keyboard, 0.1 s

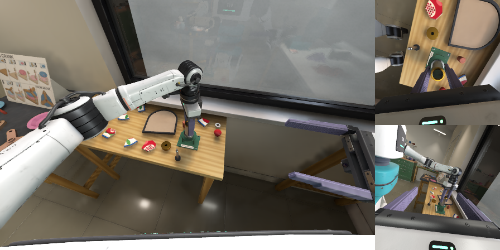R 258 262 158, -94 7 32, 30 -19 93, 128. L 7 441 363, 0 100 0, -25 0 97, 46. Base. Camera 1326, 0 75 66, 100 0 0

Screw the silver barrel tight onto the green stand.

L> x40
